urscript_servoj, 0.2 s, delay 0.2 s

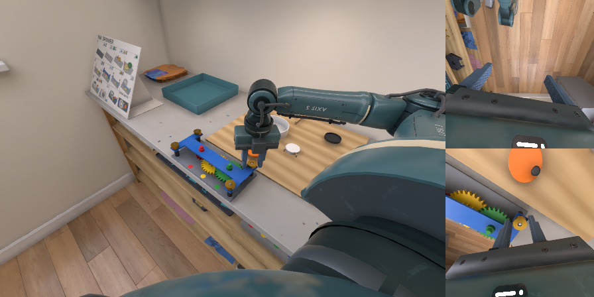R joints 56 79 -58 124 -96 92 76, 352 -342 61, 0 0 -100, -55 -84 0, 36. L joints 111 76 -97 139 -77 95 -117, 290 269 150, 0 0 -100, 0 100 0, 110. Torso joints 341. Base. Head -36 42. Camera 97 -49 456, 60 -44 -67, -59 -81 0
servoj([0.9731, 1.3823, -1.0177, 2.1579, -1.6781, 1.5985, 1.3238]) # right
rq_move(172) # right
servoj([1.9339, 1.3350, -1.6884, 2.4286, -1.3371, 1.6606, -2.0423]) # left
rq_move(0) # left
set_torso([0.341])
set_base([0.000, 0.000, 0.0000])
set_head([-0.6288, 0.7299])

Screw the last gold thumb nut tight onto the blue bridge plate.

servoj([0.9642, 1.3801, -1.0075, 2.1574, -1.6792, 1.6025, 0.4582]) # right
